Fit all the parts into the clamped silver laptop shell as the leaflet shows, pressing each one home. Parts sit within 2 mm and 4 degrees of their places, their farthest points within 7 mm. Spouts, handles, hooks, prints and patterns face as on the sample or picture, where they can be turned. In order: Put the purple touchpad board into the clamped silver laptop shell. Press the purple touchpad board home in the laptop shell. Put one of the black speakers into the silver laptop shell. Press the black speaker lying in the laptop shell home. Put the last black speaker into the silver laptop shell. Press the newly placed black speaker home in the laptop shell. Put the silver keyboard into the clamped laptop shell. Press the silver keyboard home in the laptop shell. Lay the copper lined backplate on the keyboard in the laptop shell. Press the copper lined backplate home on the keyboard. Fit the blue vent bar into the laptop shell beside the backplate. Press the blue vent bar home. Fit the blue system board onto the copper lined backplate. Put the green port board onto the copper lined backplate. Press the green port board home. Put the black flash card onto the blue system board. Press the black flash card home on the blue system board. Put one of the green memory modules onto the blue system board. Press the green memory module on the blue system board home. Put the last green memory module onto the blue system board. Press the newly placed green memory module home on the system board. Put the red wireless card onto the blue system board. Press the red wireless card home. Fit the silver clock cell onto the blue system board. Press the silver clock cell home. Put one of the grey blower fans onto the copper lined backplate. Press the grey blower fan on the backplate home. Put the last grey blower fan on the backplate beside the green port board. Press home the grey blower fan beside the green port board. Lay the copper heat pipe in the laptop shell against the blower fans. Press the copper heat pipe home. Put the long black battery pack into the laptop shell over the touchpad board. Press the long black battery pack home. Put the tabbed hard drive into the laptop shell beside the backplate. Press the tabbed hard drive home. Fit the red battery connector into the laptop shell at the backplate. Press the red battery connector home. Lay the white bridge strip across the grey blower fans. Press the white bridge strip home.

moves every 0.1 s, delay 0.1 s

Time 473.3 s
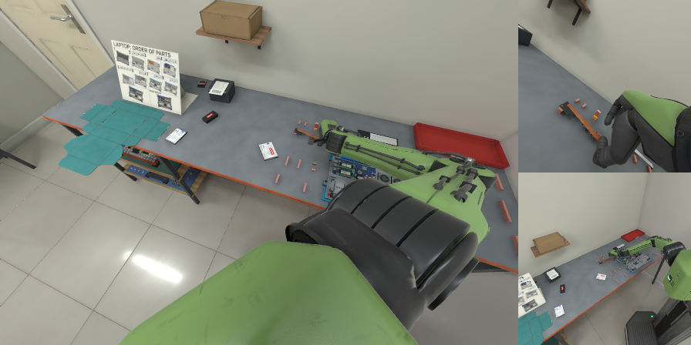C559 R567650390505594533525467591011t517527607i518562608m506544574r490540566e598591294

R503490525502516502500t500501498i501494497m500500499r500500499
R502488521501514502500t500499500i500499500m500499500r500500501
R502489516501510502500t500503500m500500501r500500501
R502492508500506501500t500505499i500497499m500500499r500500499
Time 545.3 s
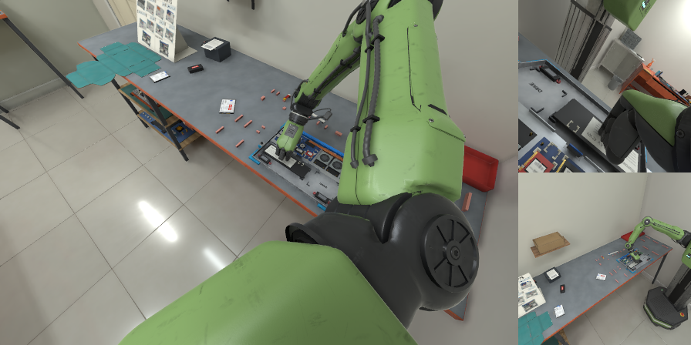C559 R525637348497600495446494416000t521544580i517547624m506543575r490540566e552529340

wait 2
R500502501i499506502
R500504501e500505500
R500507501e500507500
R501508500i499505501
hold
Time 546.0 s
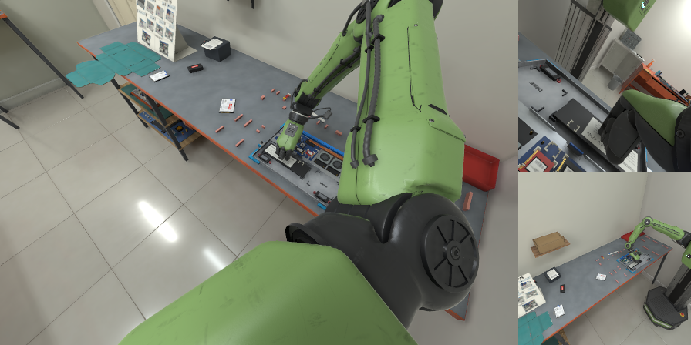C559 R524635348497600495446494416000t521544580i517547624m506543575r490540566e552529340

R502506501i499504501
hold
Ri499504502
Ri499505502
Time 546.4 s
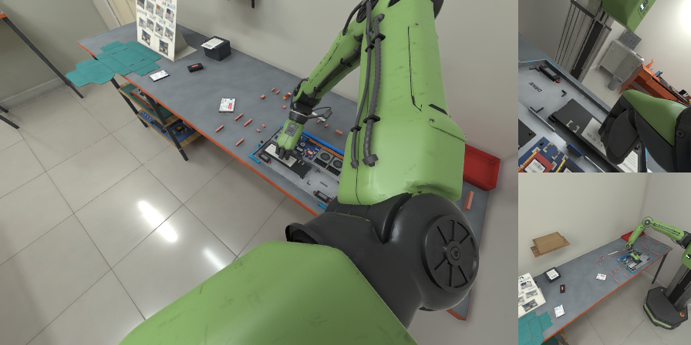C559 R524635348497600494447494416000t521544580i517547624m506543575r490540566e552529341

R502507501i499504501
R502509501i499504501e501506500
R502510501i499505502e501508500
Ri498508503
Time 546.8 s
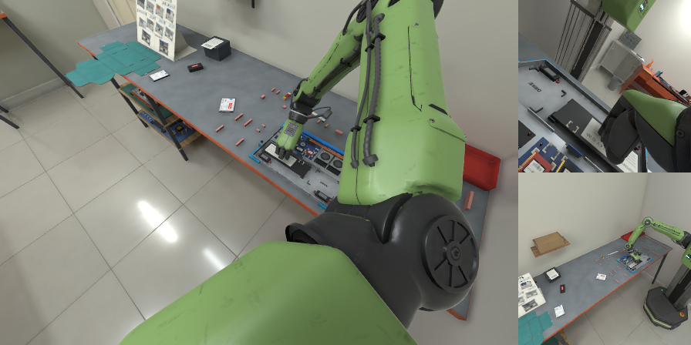C559 R524635348497600494447493416000t521544580i518545623m506543575r490540566e552528341

R503510503i498508503
Ri498508502
hold
Ri498509503
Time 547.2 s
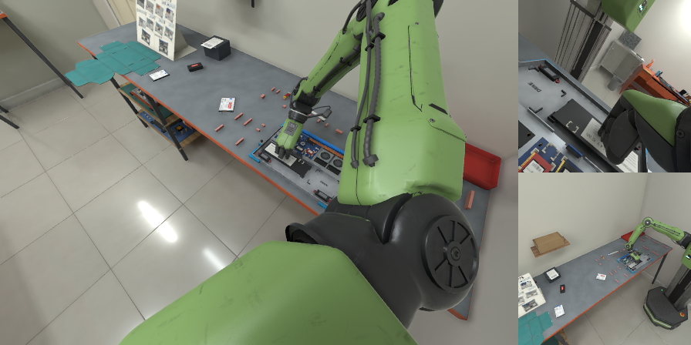C559 R524635349497600494447494416000t521544580i518545623m506543575r490540566e551528341

R503508502i498511503
R503502502e502498500
R503493502i498509503e502488500
R502482500i498509503e502480500
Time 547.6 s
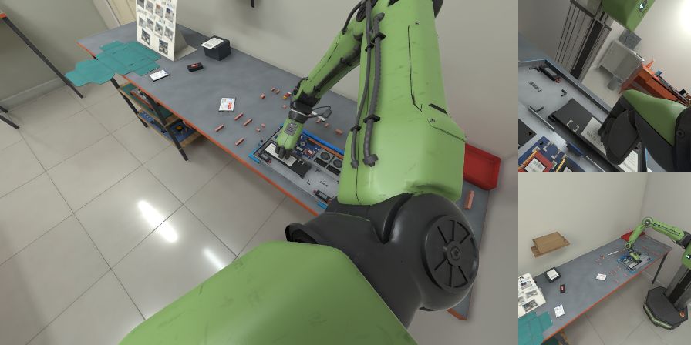C559 R525636348497600495446494416000t521544580i517551625m506543575r490540566e552529340

R501473498i500501500e502475500
R500472498i501496499e501475500
R501477500i501495499e500477500
R501486500e499484501
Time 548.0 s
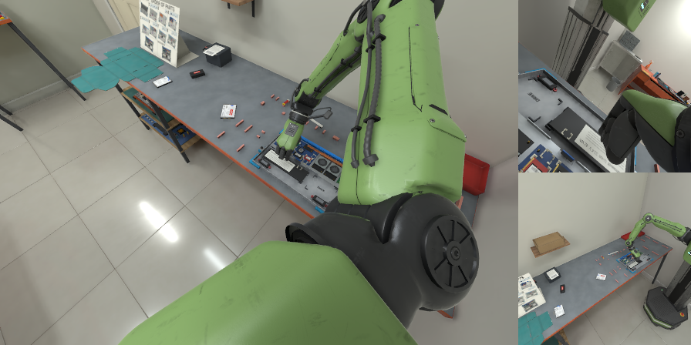C559 R525636348497600495446494416000t521544580i517549625m506543575r490540566e552529340

hold
hold
hold
hold
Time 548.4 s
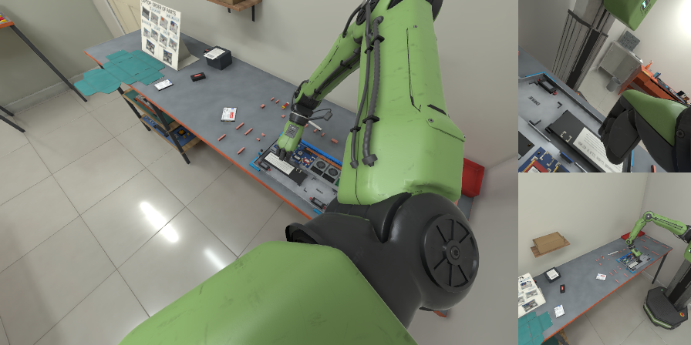C559 R525637348497600495446494416000t521544580i517548625m506543575r490540566e552529340

hold
Rt500501505i499506502
Rt499495524i498523504
Rt496473541i497543502
Rt495449537i499548498
Rt496452520i500536495
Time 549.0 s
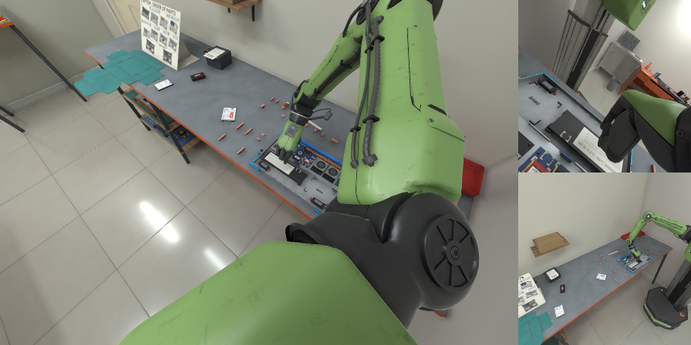C559 R525637348497600495446494416002t519539604i515570629m506543575r490540566e552529340

Rt498468502
Rt499487497
hold
hold
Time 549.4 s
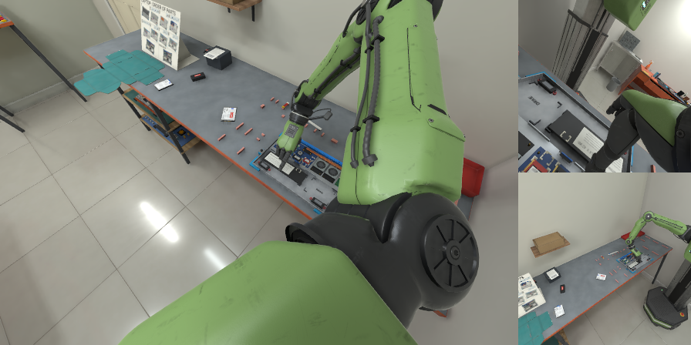C559 R525637348497600495446494416068t515489623i515602625m506543575r490540566e552529340

hold
B502500501
B510500507
B525500517
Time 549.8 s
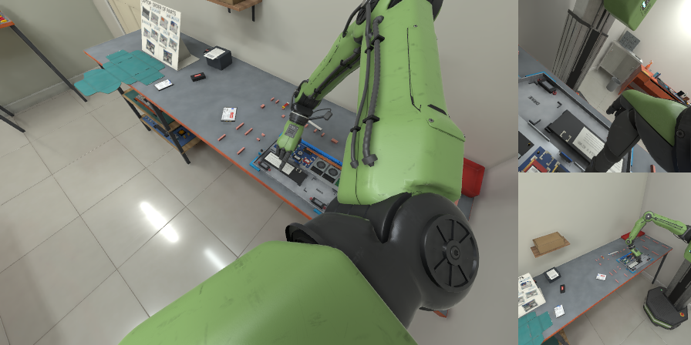C559 R525637348497600495446494416070t515488623i515602625m506543575r490540566e551529341

B541501528
R496501504 B553502537
B560502541
R498500501 B561502541
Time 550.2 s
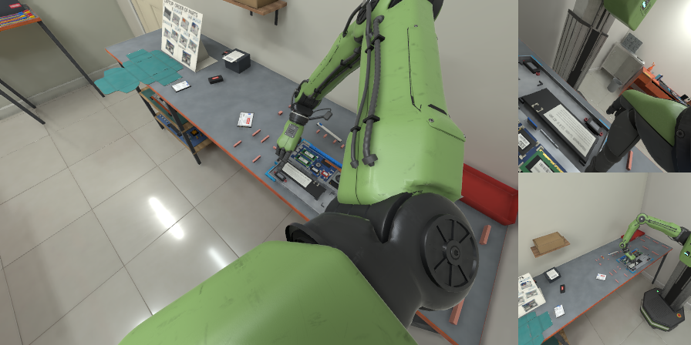C559 R525637348497600495446494416070t515488623i515602625m506543575r490540566e552529339

B558502538
B550502535
B538501525
B522501514
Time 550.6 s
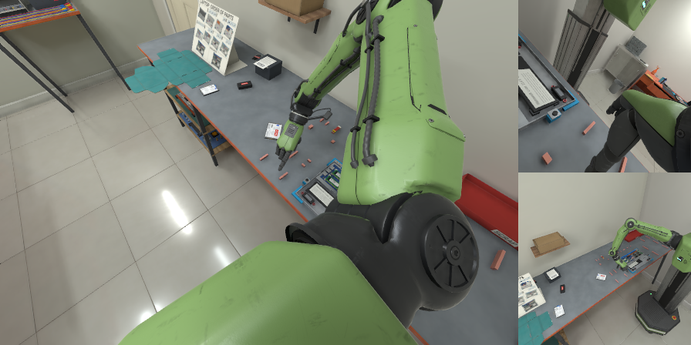C559 R525637348497600495446494416070t515488623i515602625m506543575r490540566e553529339

R502499497 B509500505
B506500502
B513500503
B524500506
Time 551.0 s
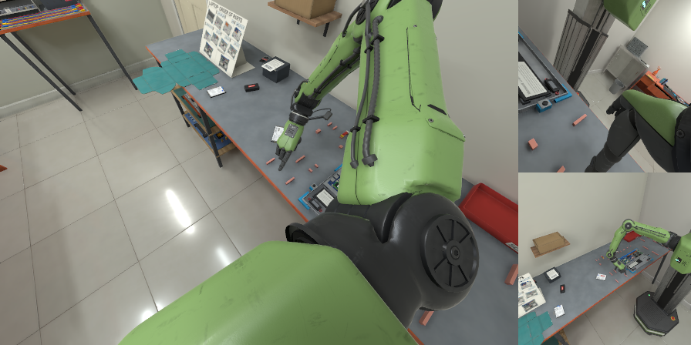C559 R524636349497600496446495416070t515488623i515602625m506543575r490540566e551529342

B533501509
B541501511
B548501511
B555501511
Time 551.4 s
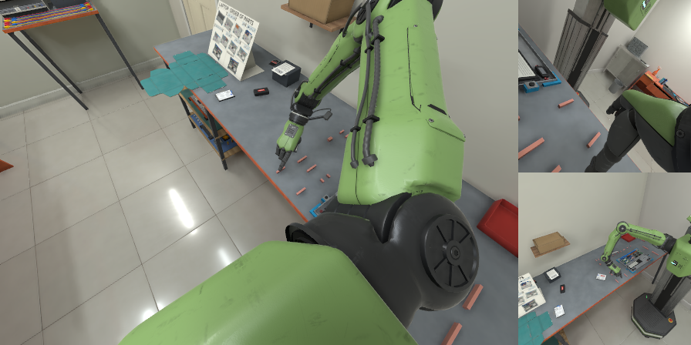C559 R525637348497600495446494416070t515488623i515602625m506543575r490540566e553529338

B561501514
B566501516
B570501517
B572501518
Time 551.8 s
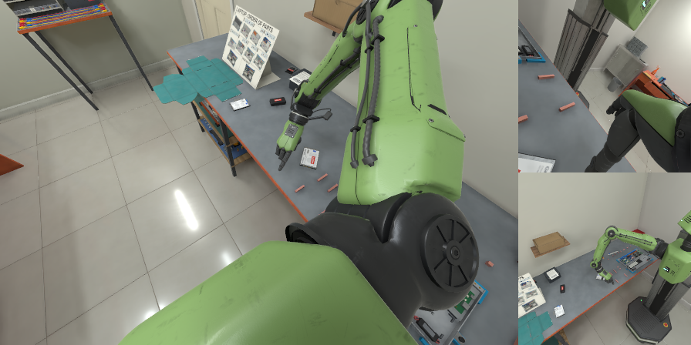C559 R525637348497600495446494416070t515488623i515602625m506543575r490540566e552529340

B574502519
B575502519
B575502518
B574501517
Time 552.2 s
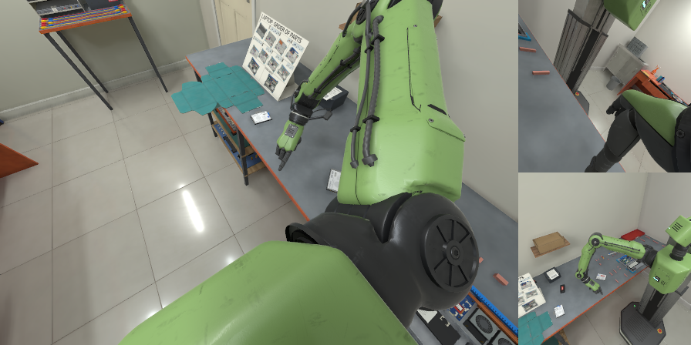C559 R525637348497600495446494416070t515488623i515602625m506543575r490540566e552529340

B572501517
B568501517
B564501517
B558501515
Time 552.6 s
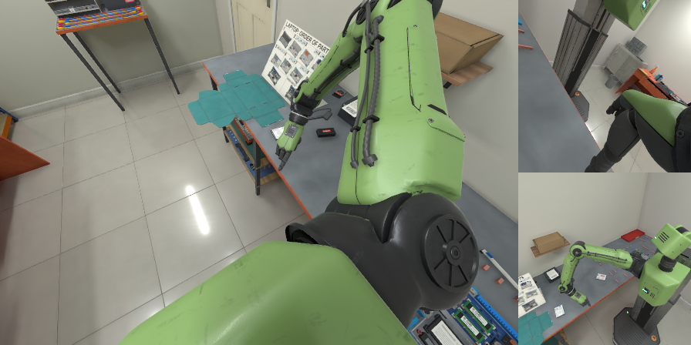C559 R525637348497600495446494416070t515488623i515602625m506543575r490540566e554529337

B552501513
B545501511
B538501509
B530500506
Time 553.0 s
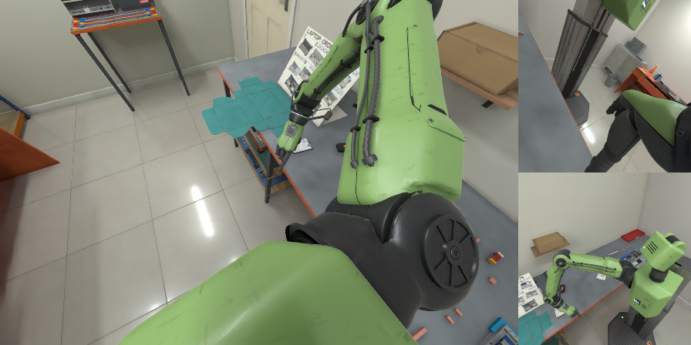C559 R525637348497600495446494416070t515488623i515602625m506543575r490540566e552529340

B521500504
B512500503
hold
hold
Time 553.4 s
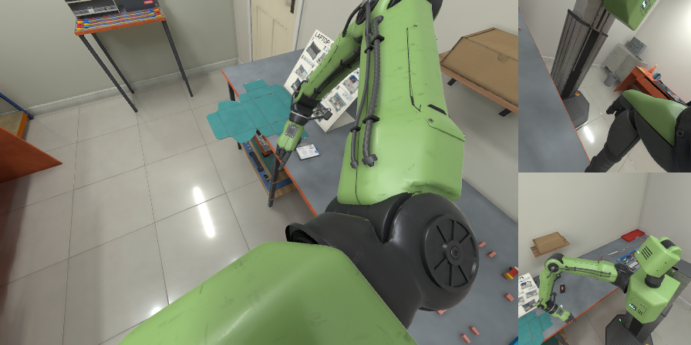C559 R525637348497600495446494416070t515488623i515602625m506543575r490540566e552529340

hold
hold
hold
hold
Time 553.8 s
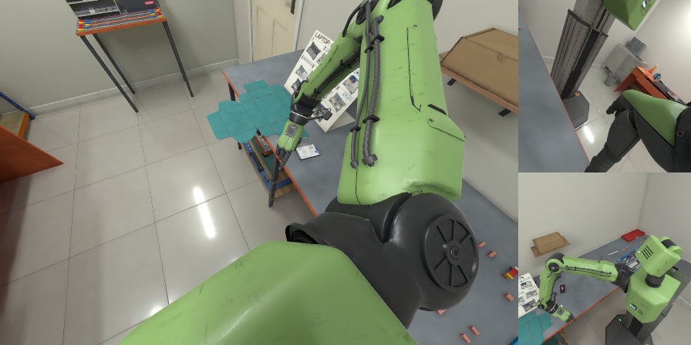C559 R525637348497600495446494416070t515488623i515602625m506543575r490540566e552529340

hold
hold
hold
hold
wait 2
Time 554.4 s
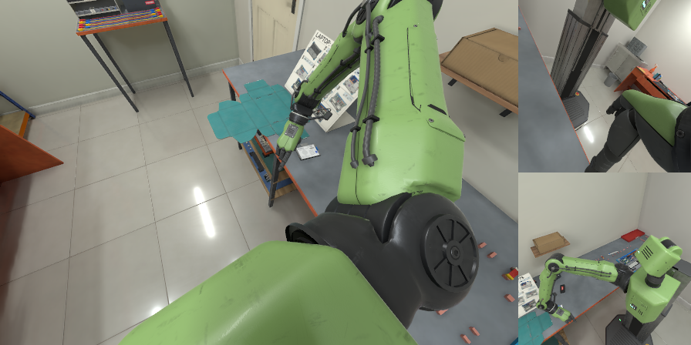C559 R525637348497600495446494416070t515488623i515602625m506543575r490540566e552529340

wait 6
R500500501t500502501i500499500
R504500505501504500500t500514501i500491500
R508500511501508499500t500517501i500489500
R514499517502512499500
R519499521502515499500t500511500i500490500
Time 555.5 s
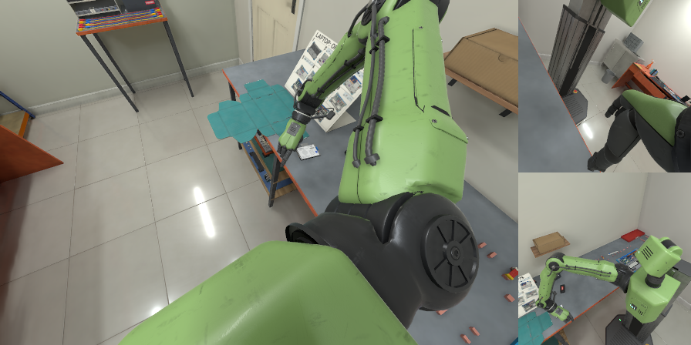C559 R528637352498600497439496421048t515504624i515590625m506543575r490540566e556530339

R522499522502517499500t500514500i500488500
R523499521502517499500t500514500i500488500
R523499519501517499500t500511500i500489500
R524499518501517499500t500509500i500488500
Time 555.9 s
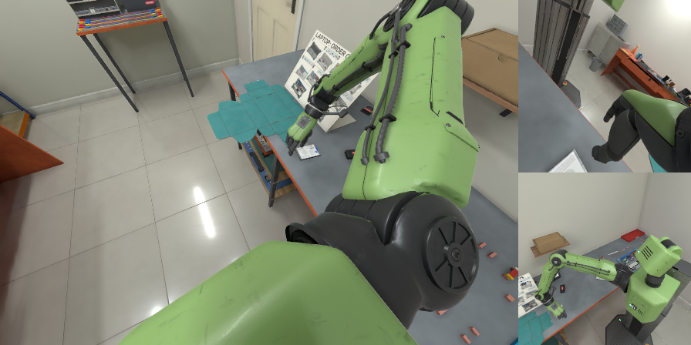C559 R536636360498600500423498436029t515517624i515578626m506543575r490540566e563532337

R525500517501517499500t500508500i500488500
R526500516501517499500t500509500i500488500
R527501515500518499500t500509500i500494500
R528501514500518499500t500503500i500495500
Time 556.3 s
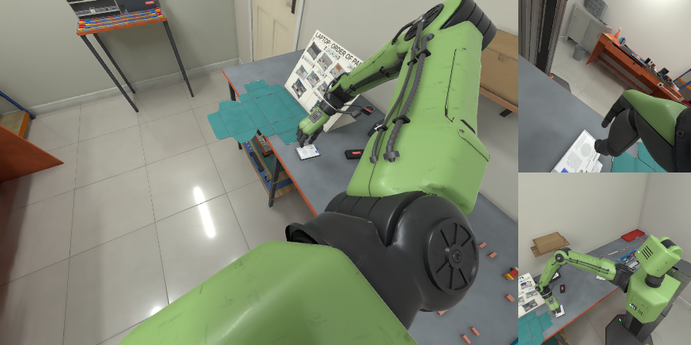C559 R547636367499600501410500456012t515527624i515564626m506543575r490540566e572535333

R528501512500517500500t500504500
R528501510500516500500t500502499i500495499
R524501507500514500500t501508498i501491497m500500498r500500498
R519501505500511500500t500501500i500501500m500501500r500501500
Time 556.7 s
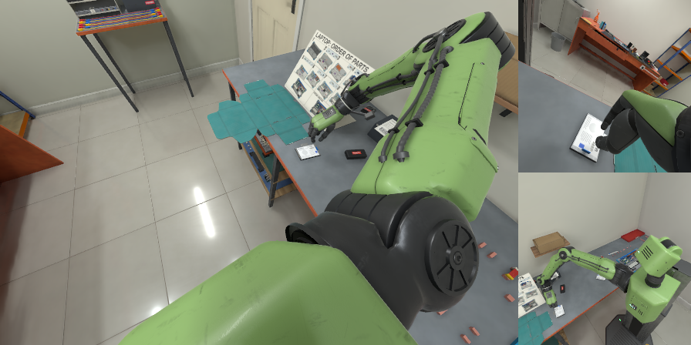C559 R559637372500600500402500481002t515533624i516558625m506543574r490540566e582539328

R510501503r500500501
R503500501500502499500m500500501r500500501
hold
hold
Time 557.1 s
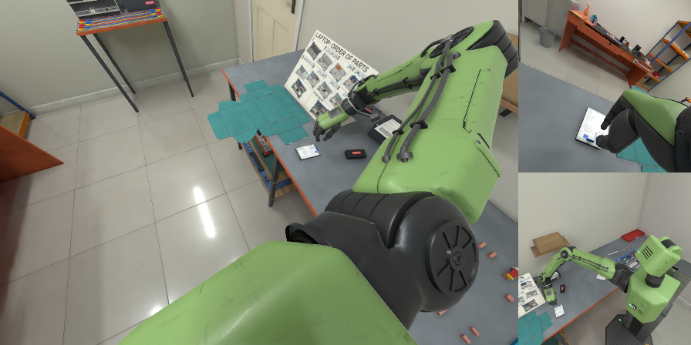C559 R562637372500600500401500487005t515533624i516561626m506544575r490540566e584540327

R500501500
R500505499e500505500
R500513499e500513500
R500520500e500520500
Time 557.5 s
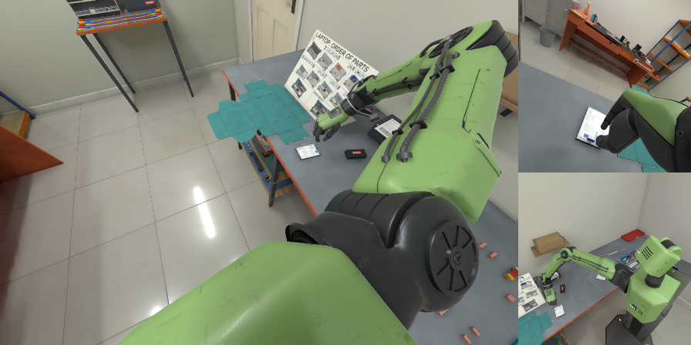C559 R562637372500600500401500486005t515532624i516561626m506544575r490540566e584540327

R500522501e500523500
R500518501e500520500
R499510500e500512500
Re500504500
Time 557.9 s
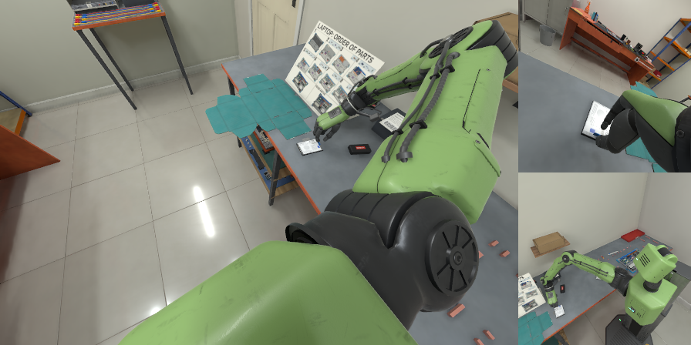C559 R562637372500600500401500486005t515532624i516561626m506544575r490540566e584540327

hold
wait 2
R499500500
R498499500
R498499500
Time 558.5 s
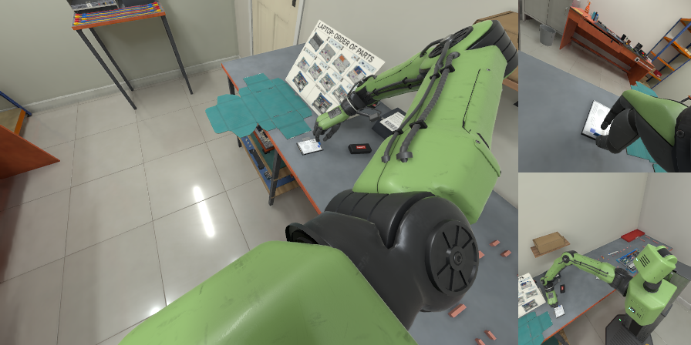C559 R562637372500600500401500486005t515532624i516561626m506544575r490540566e584540327

hold
hold
hold
R500504500e500505500
R500510500e500511500
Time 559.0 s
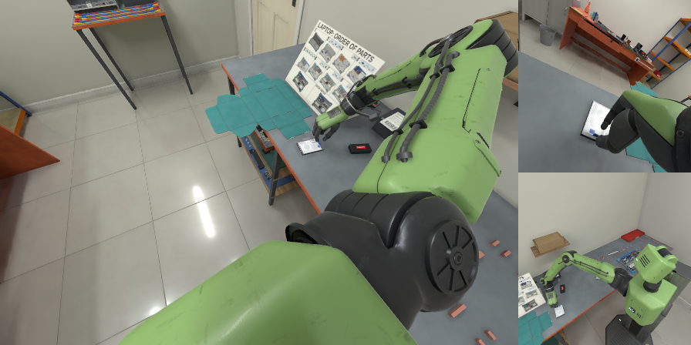C559 R561637372500600500401500486005t515532624i516561626m506544575r490540566e583540327

R500514500e500515500
R500510500e500512500
hold
R500500500500500500500
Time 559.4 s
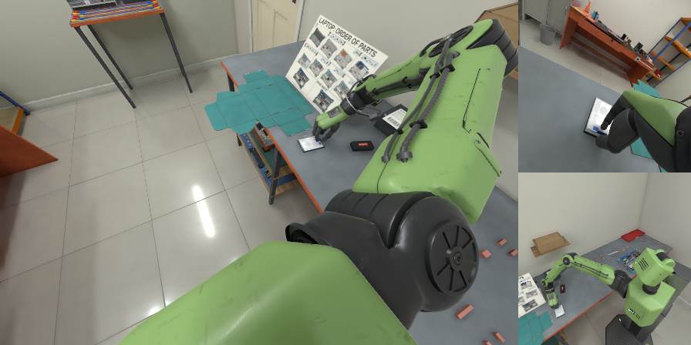C559 R561637373500600500401500486005t515532624i516561626m506544575r490540566e583540327

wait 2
Rt500505500i500495500
hold
Rt500505500i501494500
Rt500505500i501494500
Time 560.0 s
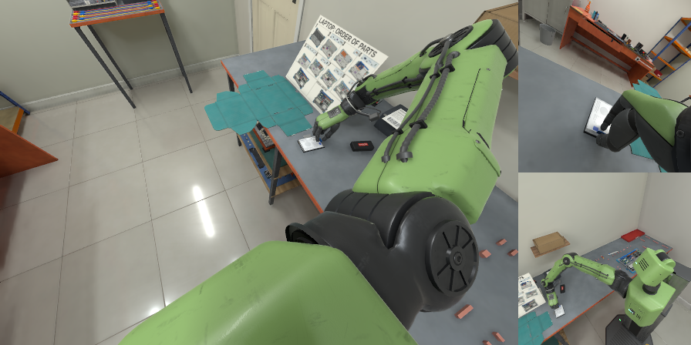C559 R561637372500600500401500486000t515536624i516557626m506544574r490540566e584540327

Rt500504500i501494500
Rt500504500
Rt500503499i501494498
Rt501511496i502486495m500500497r500500498
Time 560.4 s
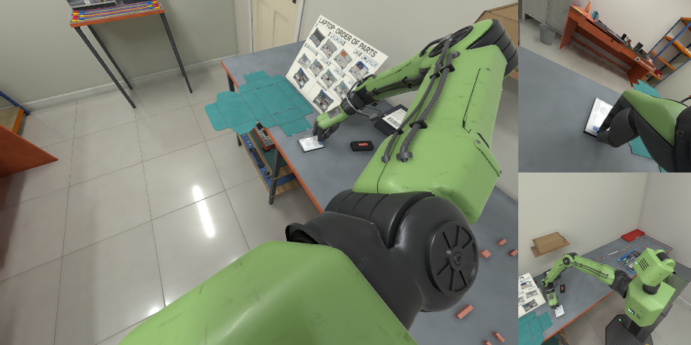C559 R561637372500600500401500486000t515540624i517552626m506544574r490540566e583540327

Rt502519492i503479491r500500497
Rt503521490i504479490m500500497r500500497
Rt503522491i504479490m500500497r500500497
R499499500i503479490m500500497r500500497
R499494500m500500497r500500497e500495500
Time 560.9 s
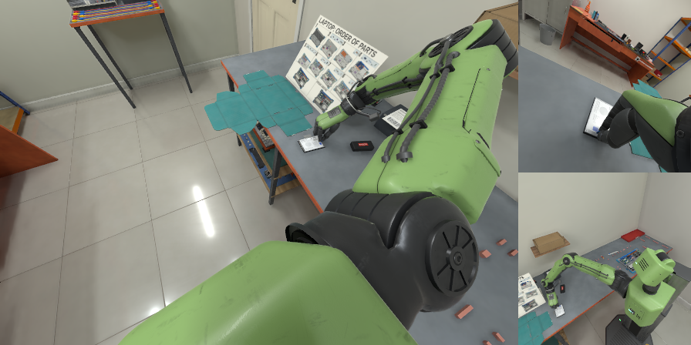C559 R561637372500600500401500486000t515540624i517551625m506544570r490540562e583540327

R499486500m500500497r500500497e500486500
R500478500e500479500
R500473499t503521491m500500497r500501497e500476500
R500473499e500476500
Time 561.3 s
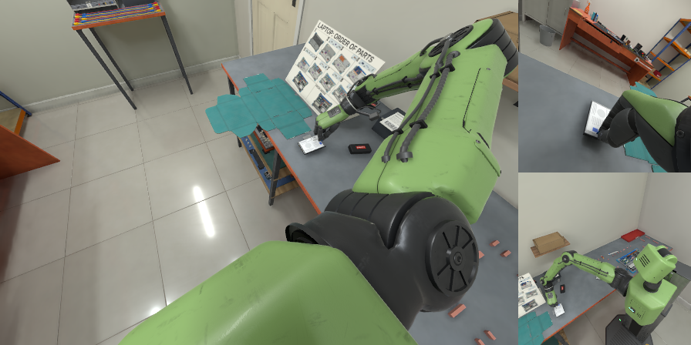C559 R561636373500600500401500486000t514541624i517551625m506544566r490541558e583540327

R500478499m500500497e500477500
R500486499t504521491m500501498r500501499e500484500
hold
hold
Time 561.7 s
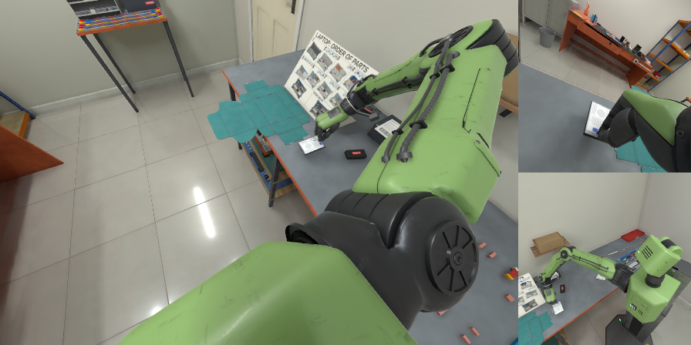C559 R561637372500600500401500486000t514541624i517551625m506544564r490542557e583540327

Rm500501499r500501499
hold
hold
R499497500
R499491500e500492500
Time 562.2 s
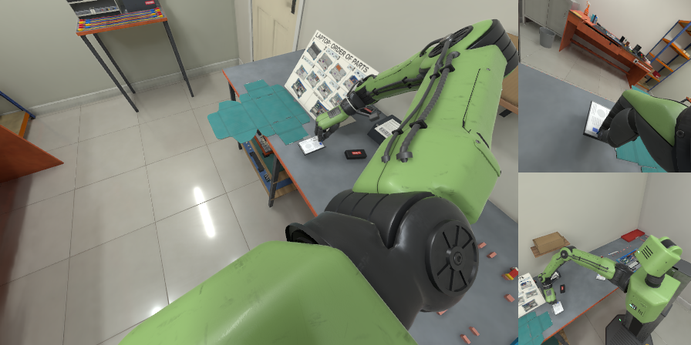C559 R561637372500600500401500486000t514541624i517551625m506545563r490543556e583540327

R500483500e500483500
R500475499e500477500
R500473498e500476500
R500474499e500476500
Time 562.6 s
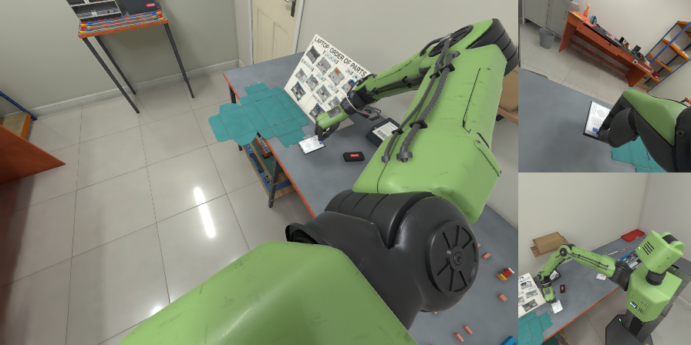C559 R561636372500600500401500486000t514541624i517551625m506545563r490543556e583539327

R500479499e500477500
R500487499e500485500
hold
hold
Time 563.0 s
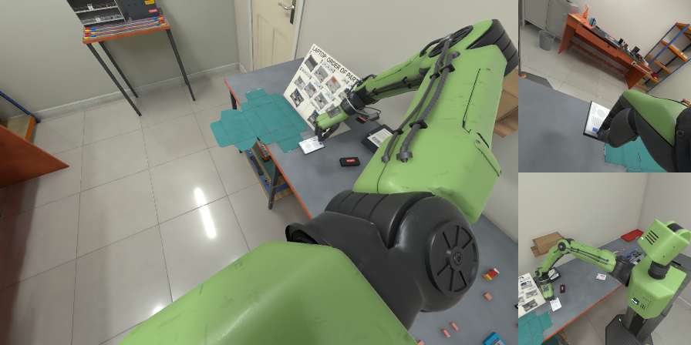C559 R561637372500600500401500486000t514541624i517551625m506545563r490543556e584540327

hold
hold
hold
R497505494500503502500
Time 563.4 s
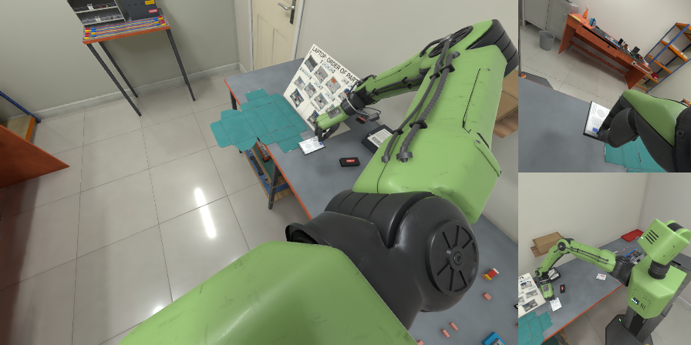C559 R561637372500600500401500486000t514541624i517551625m506545563r490543556e583540327

R495512487501506504500t505521491i504479491
R491520479501510507500
R486523474501512509500
R479523471501513510500
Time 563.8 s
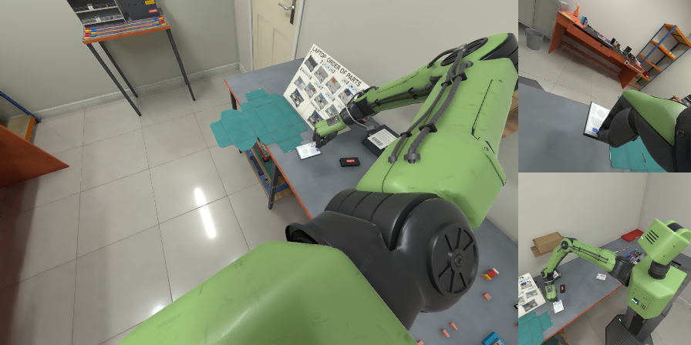C559 R557644365492600502400492499000t515541624i517551626m506545563r490543556e591545320

R476519472500513510500
R476514477500511509500
R480509483500508507500
R488504491
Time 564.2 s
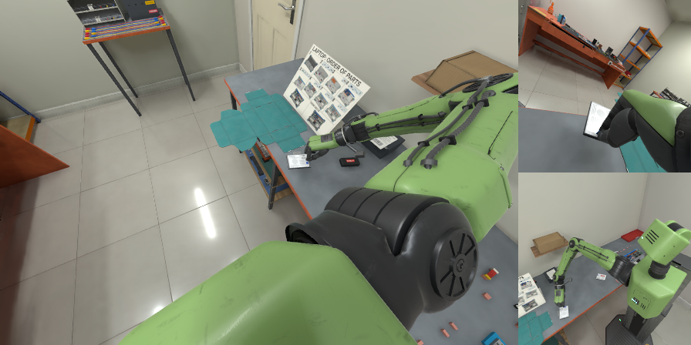C559 R548650355480598504403480514000t515541624i517551626m506545563r490543556e599553311

hold
R500500500500500501500
hold
R500500500
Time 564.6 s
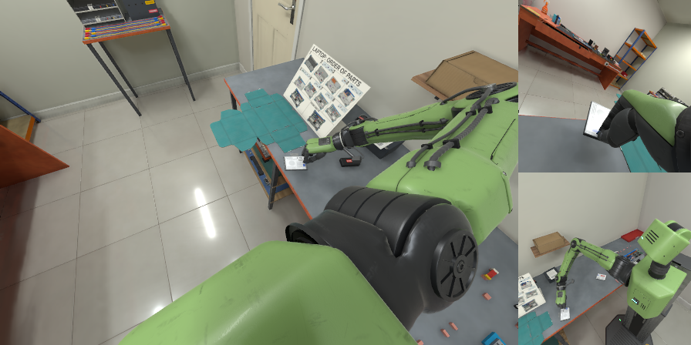C559 R547651354479598504404478515000t515541624i517551626m506545563r490543556e600554310

R500500501500500500500
B495500496
B488500488
B478500479
